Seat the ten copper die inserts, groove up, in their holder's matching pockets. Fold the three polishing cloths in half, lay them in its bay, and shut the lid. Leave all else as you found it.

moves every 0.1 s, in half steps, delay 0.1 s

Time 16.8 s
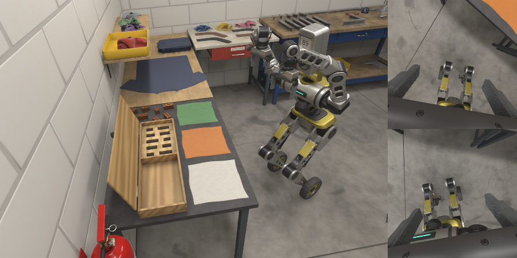C539 R589667598500600500448500585110e598641664 L598659512500600500447500585110e660639522

hold
B500500494
B500500480
B500500462
R500500502 L497500504 B500500448
B500500440
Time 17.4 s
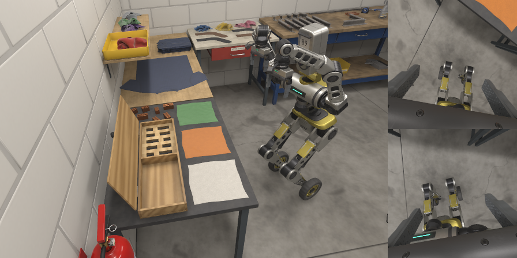C539 R589667605500600500455500589110e601641668 L591659518500600500454500589110e656639523

R500500502 B500500440
B500500448
B500500462
B500500481
R500500498 L501500496 B504500496
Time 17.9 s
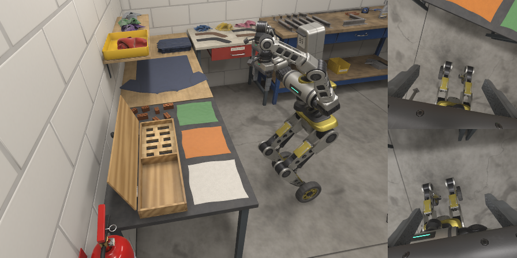C539 R592667621500600500472500596110e616641681 L577659536500600500472500596110e641639529

B513500502
B526500501
B538500500
L498502500 B547500500
B555500500
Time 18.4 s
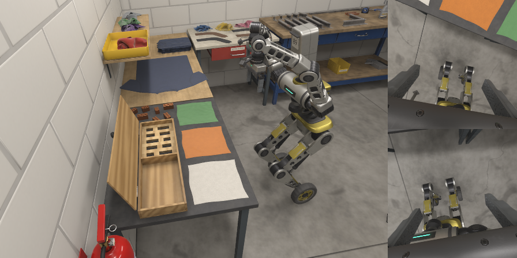C539 R580667617500600500472500596110e607641679 L565659532500600500471500596110e631639526

B561500500
B564500500
B565500500
B563500501
B559500501
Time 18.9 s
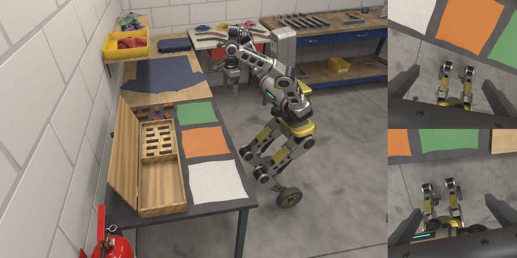C539 R544667607500600500472500596110e569641668 L530659521500600500471500596110e593639515

B553500500
B544500500
B534500500
B523500500
B511500500
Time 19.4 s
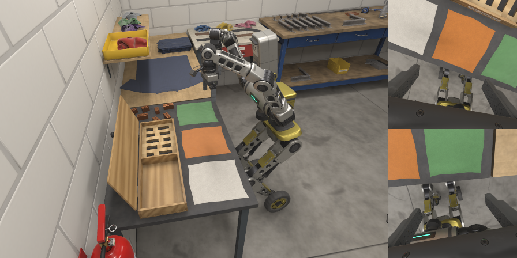C539 R523667600500600500472500596110e550641662 L509659515500600500471500596110e574639509

hold
hold
hold
hold
hold
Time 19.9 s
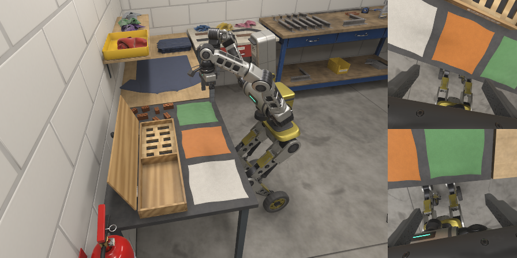C539 R522667600500600500472500596110e548641661 L508659515500600500471500596110e571639508

hold
B502500500
B512500500
B528500500
B541500500
B546500500
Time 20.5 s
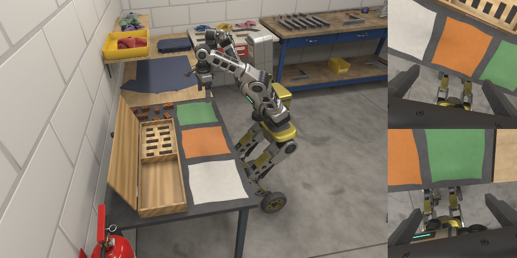C539 R515667598500600500472500596110e542641660 L501658513499600500471500596110e566639507

B541500500
B527500500
B510500501
B500500506
B497500515
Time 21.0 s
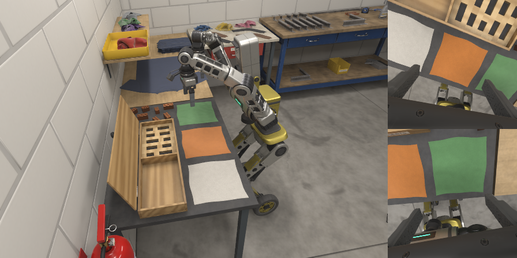C539 R500667593500600500471500596110e525641655 L486659508500600500471500596110e549639502

B498500526
B500500535
R500500498 L502500498 B501500544
B500500552
L500500498 B500500560
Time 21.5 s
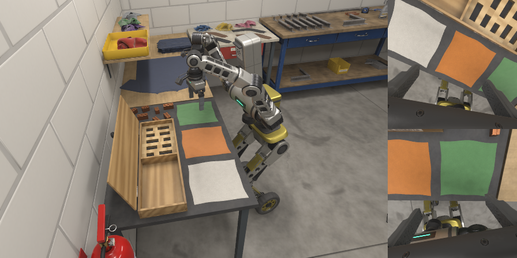C539 R499667583500600500460500592110e518641648 L496659497500600500459500591110e558639499

B500500566
B501500571
B500500575
R500500498 B500500579
L502500500 B500500581
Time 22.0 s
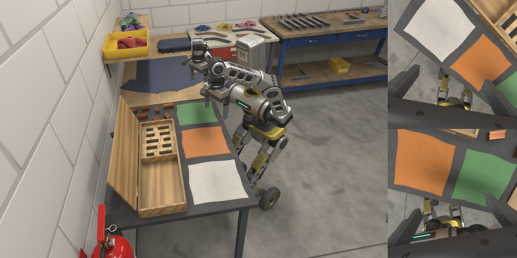C539 R499667560500600500437500578110e501641629 L519659476500600500437500578110e578639494

B500500581
B500500580
B500500578
B500500575
B500500571
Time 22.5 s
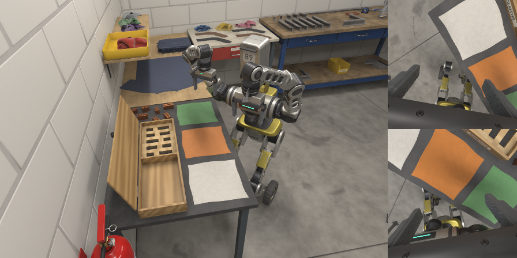C539 R507667536500600500417500556110e488641602 L551659461500600500417500555110e602638496

B500500566
B500500560
B500500552
R500500502 B500500544
R498500502 B500500535
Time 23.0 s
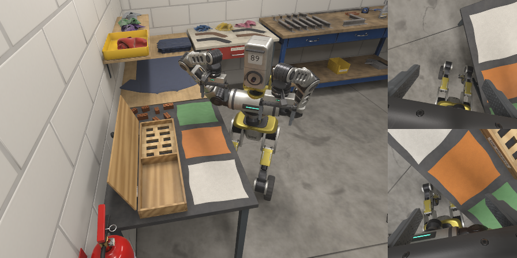C539 R518667519500600500406500535110e484641578 L578659457500600500406500535110e620638503

L498500500 B500500526
B500500516
L496500499
R500500502 L498500502
hold
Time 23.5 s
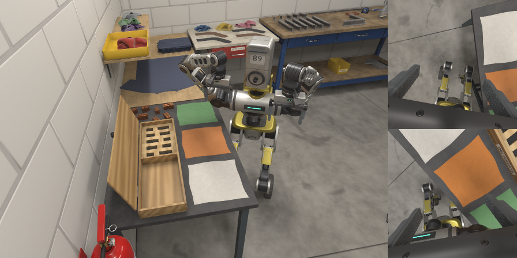C539 R521667515500600500404500529110e484641570 L585659457500600500404500528110e625639506

hold
hold
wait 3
R502502498500502498500
R507504495499504496500
R512506492499504494500
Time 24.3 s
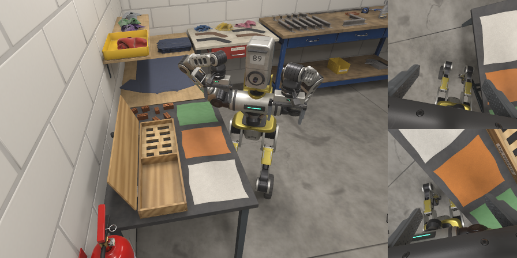C539 R522667515501600500404501529110e484641570 L585659457500600500404500528110e625639506

R516508493499504494500
R518510489498508491500
R523512488498510489500e490508490
R527512487499512486500e488512486
R529514485499512484500e490512488
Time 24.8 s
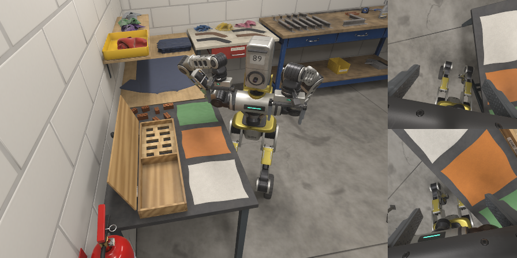C539 R526669513508600498407508535110e483642568 L585659457500600500404500529110e625638506

R533514486499514482500e490510488
R539514485500516480500e488510488
R544514484500520476500e488512486
R546514484503522474500e486516485
R547510486505522472500e487516483
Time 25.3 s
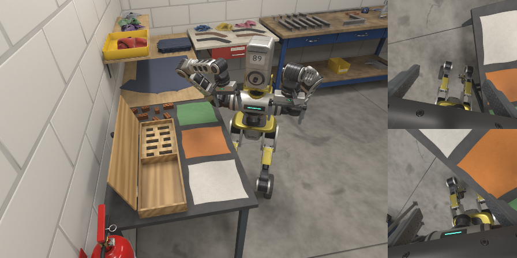C539 R536673508525597495416525548110e480645565 L585659457500600500404500528110e625638506

R552508485508524469500e485518483
R556506486510528467500e485520481
R557502488513530464500e483520483
R559498491517530463500e483522483
R557494490522532459500e483524481
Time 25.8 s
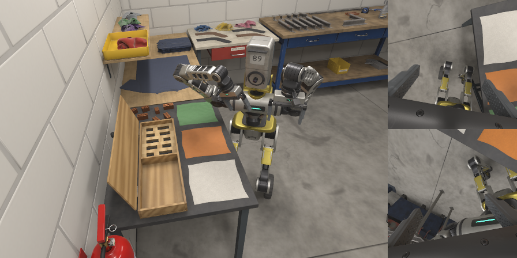C539 R552675504554584493444542572110e475651559 L585659457500600500404500529110e625638506

R557488490526534458500e483528481
R555482490530534457500e483528483
R553478490535536454500e481530482
R549472491540536450500e481532484
R543468490544536449500e481534484
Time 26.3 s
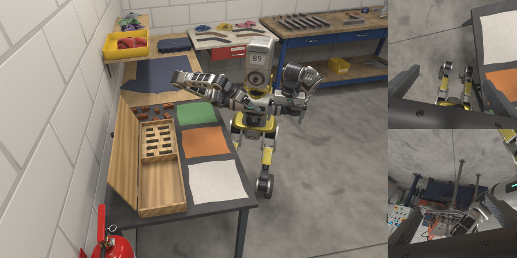C539 R567671502581558491488532594110e471658554 L585659457500600500404500529110e625638506

R535464486550534448500e481536484
R529460485555534447500e483538485
R520456481561532444500e482540486
R510456478566530443500e482540488
R501458474568530442500e481542490
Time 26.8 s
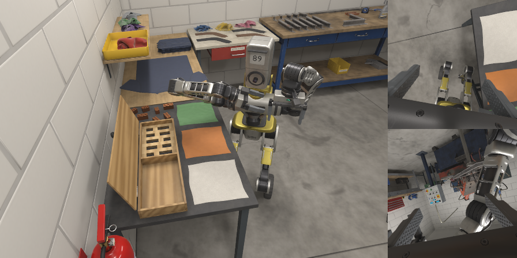C539 R575660497596519482522478595110e466668550 L585659457500600500404500528110e625639506

R491460470571528438500e481544492
R480462466575524435500e483544493
R469468460578522433500e485546493
R457478457578520431500
R447488456577520427500
